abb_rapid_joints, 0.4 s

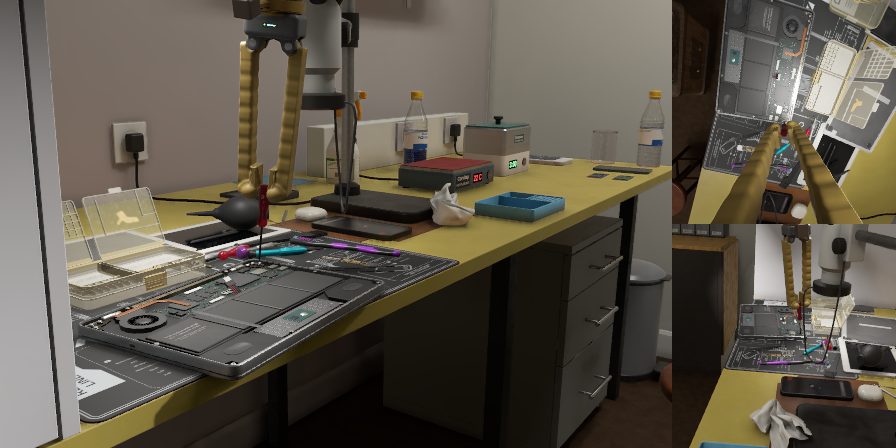R joints 11 29 104 1 41 -122, 858 -163 126, 11 -1 -99, 93 34 10, 12. Camera 305 569 274, 51 -84 -22, -86 -52 0
MoveAbsJ [11.2,28.6,103.6,0.8,41.1,-121.9], vmax, fine, tool0;
g_MoveTo 11.8;

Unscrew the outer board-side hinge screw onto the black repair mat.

MoveAbsJ [11.2,28.8,103.5,0.8,41.1,-162.6], vmax, fine, tool0;
g_MoveTo 0.1;
